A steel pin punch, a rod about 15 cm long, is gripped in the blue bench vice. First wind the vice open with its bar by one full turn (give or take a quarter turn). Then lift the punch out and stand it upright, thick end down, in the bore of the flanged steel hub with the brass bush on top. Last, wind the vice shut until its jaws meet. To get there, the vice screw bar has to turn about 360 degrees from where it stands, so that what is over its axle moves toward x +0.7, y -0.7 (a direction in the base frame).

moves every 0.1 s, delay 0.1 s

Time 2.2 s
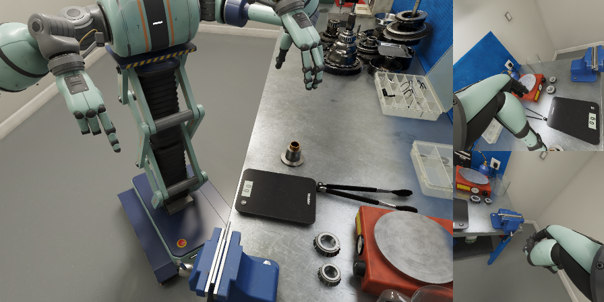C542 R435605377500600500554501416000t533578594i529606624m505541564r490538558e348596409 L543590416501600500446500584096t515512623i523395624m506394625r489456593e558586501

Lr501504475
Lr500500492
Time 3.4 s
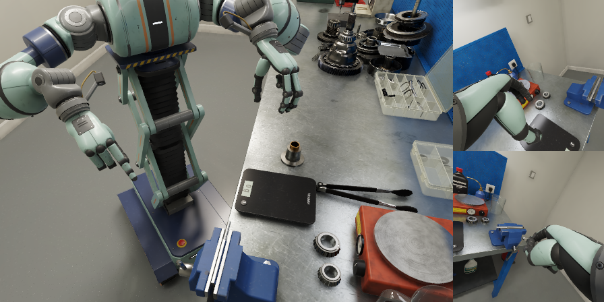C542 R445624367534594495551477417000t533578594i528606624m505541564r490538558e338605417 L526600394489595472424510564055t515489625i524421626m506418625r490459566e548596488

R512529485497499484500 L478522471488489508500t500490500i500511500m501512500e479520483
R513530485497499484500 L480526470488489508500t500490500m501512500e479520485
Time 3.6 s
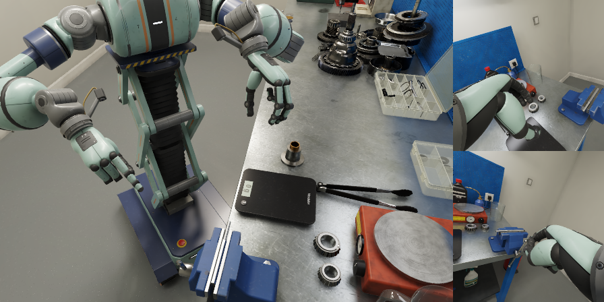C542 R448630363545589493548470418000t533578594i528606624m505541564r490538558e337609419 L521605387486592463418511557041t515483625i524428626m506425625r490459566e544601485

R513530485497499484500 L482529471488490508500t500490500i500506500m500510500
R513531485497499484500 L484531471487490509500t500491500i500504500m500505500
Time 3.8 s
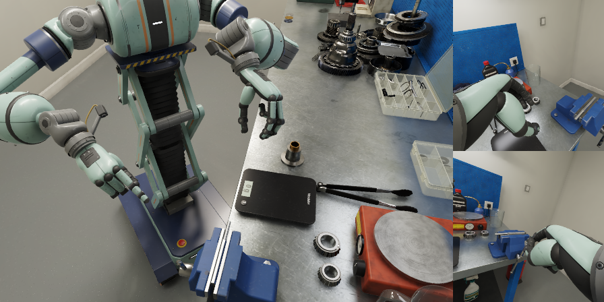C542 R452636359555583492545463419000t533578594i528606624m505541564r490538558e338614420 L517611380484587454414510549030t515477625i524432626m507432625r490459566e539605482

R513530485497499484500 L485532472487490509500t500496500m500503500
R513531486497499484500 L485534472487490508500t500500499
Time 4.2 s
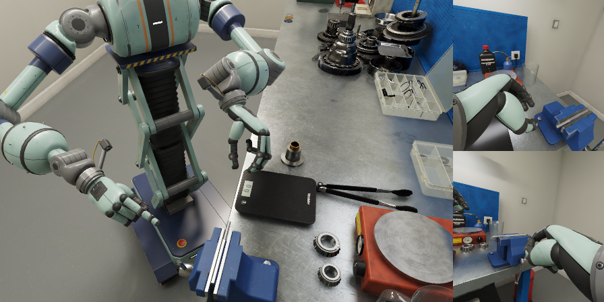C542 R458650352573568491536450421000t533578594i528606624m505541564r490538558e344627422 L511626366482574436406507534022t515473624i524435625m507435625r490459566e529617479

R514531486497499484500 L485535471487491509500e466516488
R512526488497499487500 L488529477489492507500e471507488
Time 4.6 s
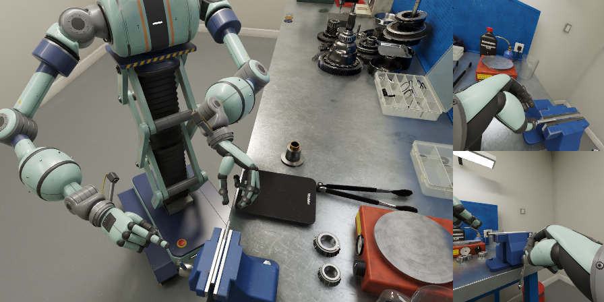C542 R464660346585552490527441424000t533578594i528606624m505541564r490538558e353632420 L506638355483562423403501523020t515471624i524436626m507436625r490460566e519622475

R501502502500500498500 L498502499498499501500r500499500e493495494
R499498503
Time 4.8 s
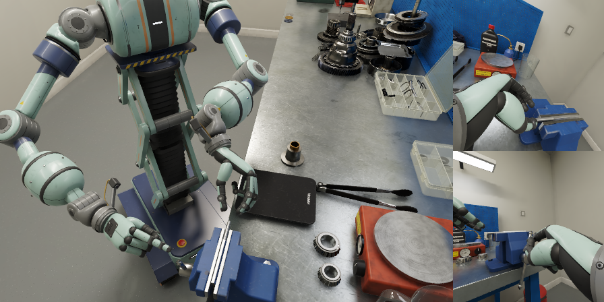C542 R464661345585551490527440424000t533578594i528606624m505541564r490538558e354632420 L506639354483560422402501522021t515471624i524435625m507436625r490460566e519621475

hold
hold
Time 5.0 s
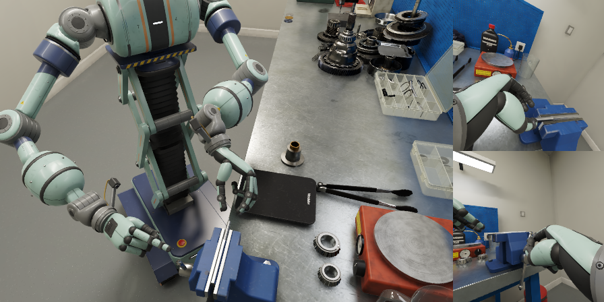C542 R464661345586551490526440424000t533578594i528606624m505541564r490538558e354632420 L506639354483560422402501522021t515471624i524435625m507436625r490459566e519621475

hold
L500498503
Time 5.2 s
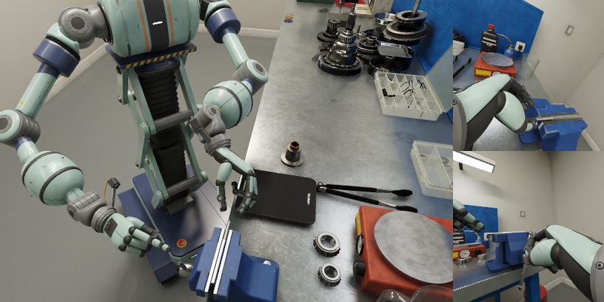C542 R464661345586551490526440424000t533578594i528606624m505541564r490538558e354632420 L506639354483560422403501522021t515471624i524435625m507436625r490459566e519621475

R499498504
L499498503
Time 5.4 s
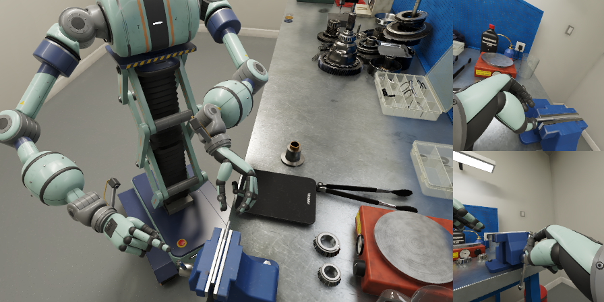C542 R464661345586551490526440424000t533578594i528606624m505541564r490538558e353632420 L506638354483560422403501522021t515471624i524435625m507436625r490459566e519621475

R499499504
hold
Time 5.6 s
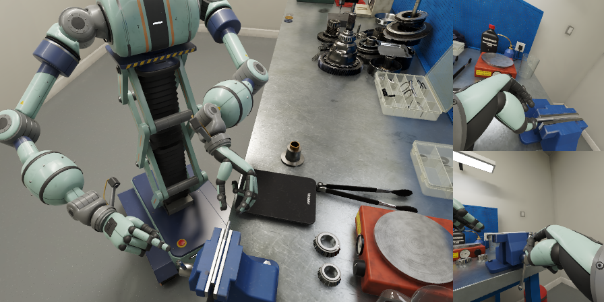C542 R464661346586551490526440424000t533578594i528606624m505541564r490538558e353632420 L506638354483560422403501522021t515471624i524435625m507436625r490459566e519621475

hold
R504499502 L498501499
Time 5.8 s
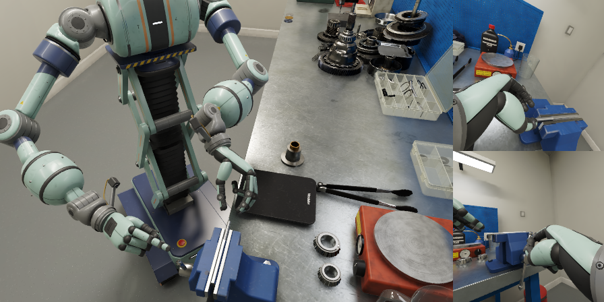C542 R464661346586551490526440424000t533578594i528606624m505541564r490538558e353632420 L506638354483560422403501522021t515471624i524435625m507436625r490459566e519621475

R509499502 L496504496e490491491
R514500501 L494506492e488486488
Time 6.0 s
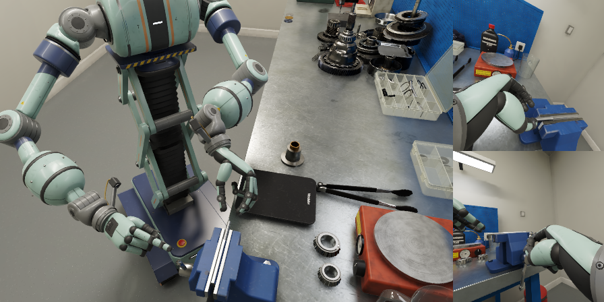C542 R466661345586551490526440424000t533578594i528606624m505541564r490538558e355632419 L505639353483560422403501522021t515471624i524435625m507436625r490459566e518621474

R518500499 L495507490e486484487
R520499498 L496507492e484488488
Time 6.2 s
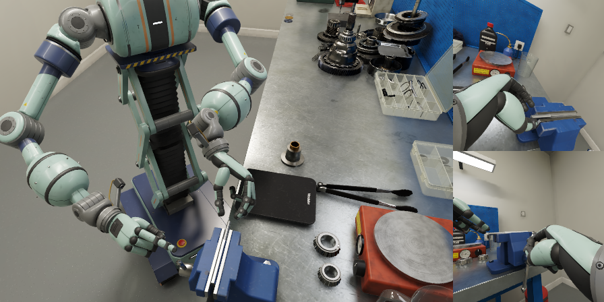C542 R470661345586551490526440424000t533578594i528606624m505541564r490538558e358634419 L504641350483560422403501522021t515471624i524435625m507436625r490459566e516618472

R519498498 L497505494e485489490
R514498499 L497504496e486490491
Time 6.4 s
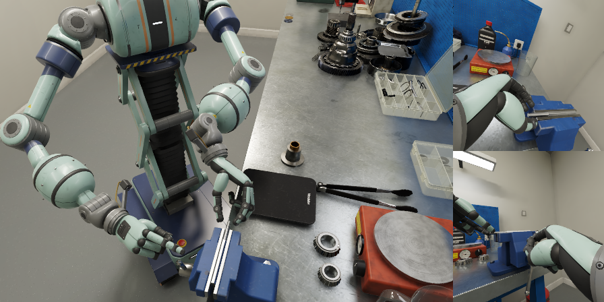C542 R474661343586551490526440424000t533578594i528606624m505541564r490538558e362634417 L503643349483560422403501522021t515471624i524435625m507436625r490459566e515616471

R508499501 L499501499e488492492
R503499502 L499500501e489496494
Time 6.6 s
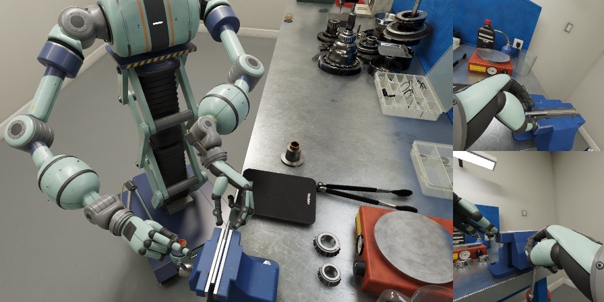C542 R476661343586551490526440424000t533578594i528606624m505541564r490538558e364634417 L503644348483560422402501522021t515471624i524435625m507436625r490459566e514615470

R501499503 Le490496494
hold
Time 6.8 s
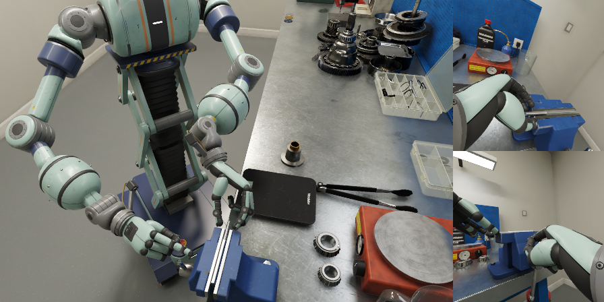C542 R476661343586551490526440424000t533578594i528606624m505541564r490538558e365634417 L503644348483560422403501522020t515471624i524435625m507436625r490459566e514614470

L499499502
hold
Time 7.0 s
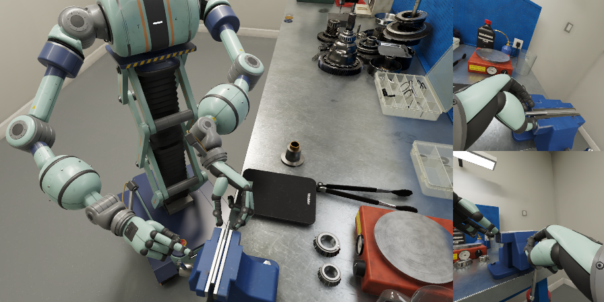C542 R476661343586551490526440424000t533578594i528606624m505541564r490538558e365634417 L503643348483560422403501522020t515471624i524435625m507436625r490459566e514614470

hold
hold
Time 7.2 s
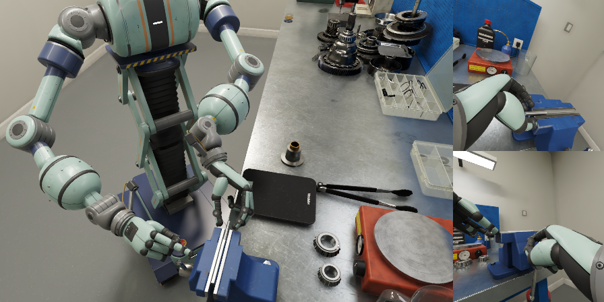C542 R476661343586551490526440424000t533578594i528606624m505541564r490538558e365634417 L503643348483560422403501522020t515471624i524435625m507436625r490459566e514614470

L498500502
hold
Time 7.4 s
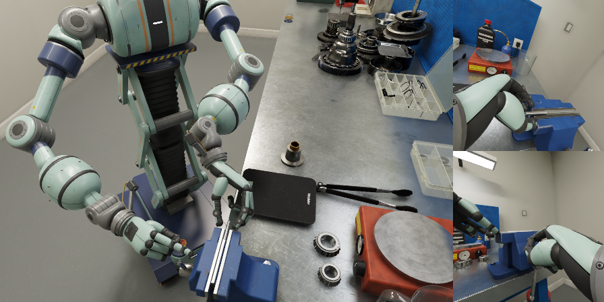C542 R476661343586551490526440424000t533578594i528606624m505541564r490538558e365634417 L503644348483560422403501522020t515470624i524435625m507436625r490459566e514614470

hold
Lt499501500
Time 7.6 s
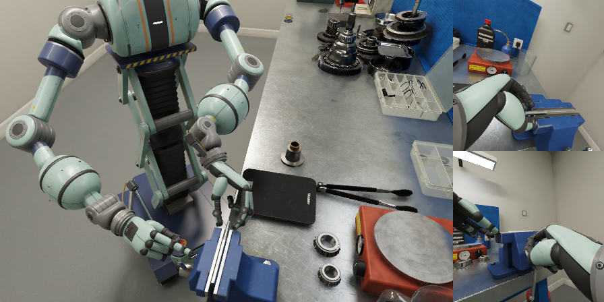C542 R476661343586551490526440424000t533578594i528606624m505541564r490538558e365634417 L503644348482560422403501522020t515470624i524435625m507436625r490459566e514614470

Lt499502500
Lt499498500i500504500m500504500
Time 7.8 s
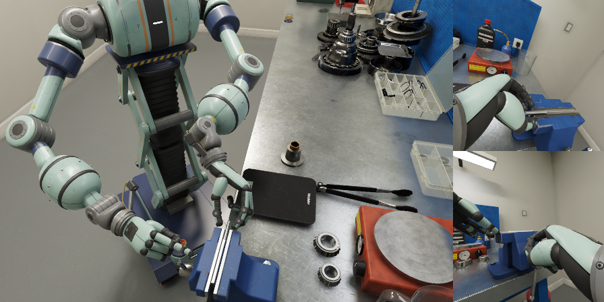C542 R476661343586551490526440424000t533578594i528606624m505541564r490538558e365634417 L503644348482560422403501522019t515470624i524435625m507436625r490459566e514614470

Lt499496500i500505500m500505500
Li500505500m500505500
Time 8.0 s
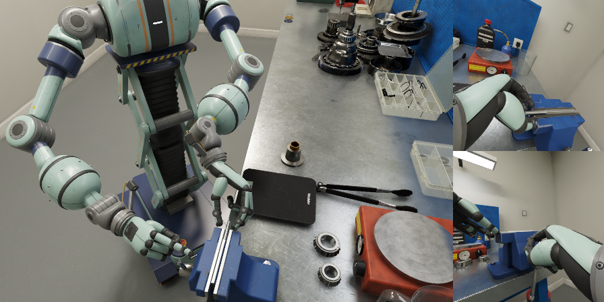C542 R476661343586551490526440424000t533578594i528606624m505541564r490538558e365634417 L503644348482560422403501522016t515469624i524438626m507439625r490459566e514614470

Lt500496500i500505500m500505500
Lt500496500i500505500m500506500
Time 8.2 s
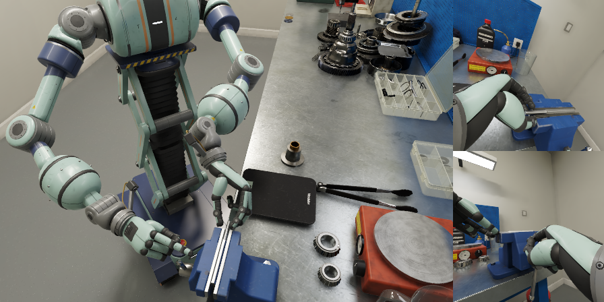C542 R476661343586551490526440424000t533578594i528606624m505541564r490538558e365634417 L503644348482560422403501522012t515467624i524441626m507441626r490459566e514614470

Lt500495500i500506500m500501500
Lt500495500i500506500
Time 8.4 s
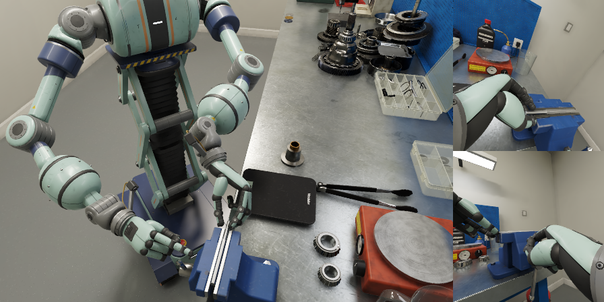C542 R476661343585551490526440424000t533578594i528606624m505541564r490538558e365634417 L503644348482560422403501522007t515466625i524444626m507443626r490459566e514614470

Lt500495500i500501500
Lt500495499
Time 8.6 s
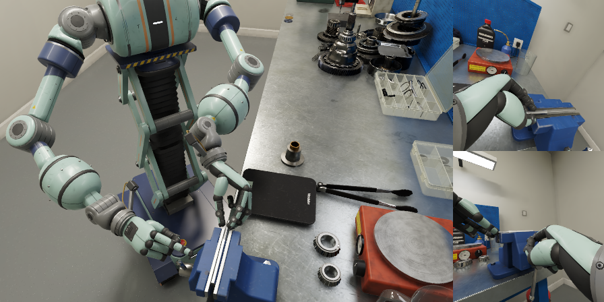C542 R476661343586551490526440424000t533578594i528606624m505541564r490538558e365634417 L503644348482560422403501522004t515463625i524446626m507441626r490459566e514614470

Lt500494499
Lt500497499i500504499m500503499
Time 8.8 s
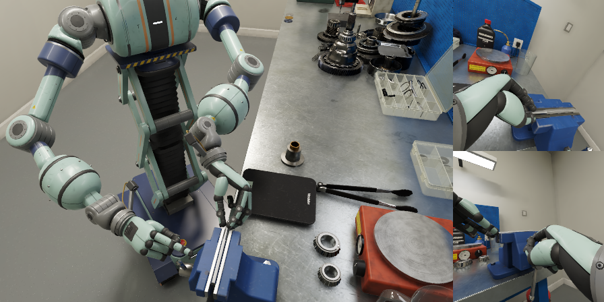C542 R476661343586551490526440424000t533578594i528606624m505541564r490538558e365634417 L503644348482560422403501522003t515461624i524445626m507441626r490459566e514614470

Lt500495498i499506498m499504498r500500497
Lt500495498m499505498
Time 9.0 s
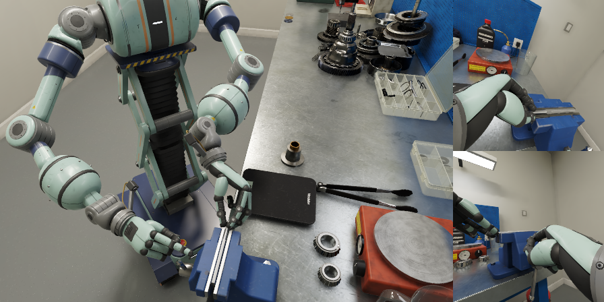C542 R476661343586551490526440424000t533578594i528606624m505541564r490538558e365634417 L503644348482560422403501522001t515460624i524447625m507442626r490459566e514614470

Lt500494498i499503499r500500497
Li500501500r500500497
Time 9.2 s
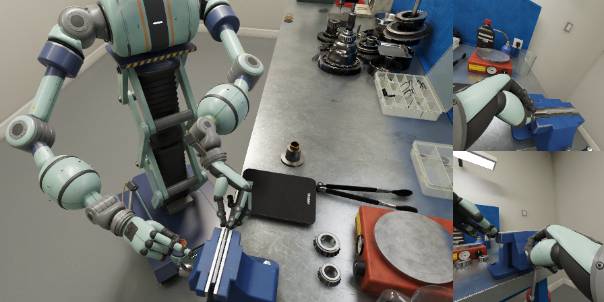C542 R476661343586551490526440424000t533578594i528606624m505541564r490538558e365634417 L503644348482560422403501522000t515460624i523449625m506443625r490459563e514614470

R499499500 Lr500500497
R497500493 Lr500500497
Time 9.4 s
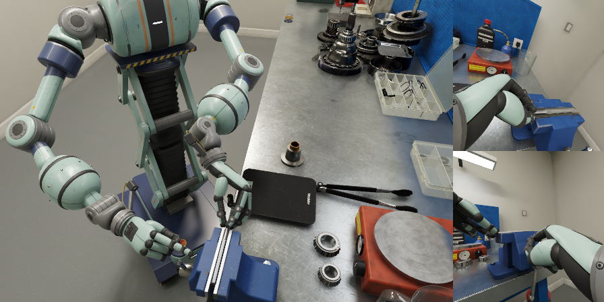C542 R476661342586551490526440424000t533578594i528606624m505541564r490538558e365634416 L503644348482560422403501522000t515460624i524449625m506443625r490459561e514614470

R495502485
R494506480 Lr500499498
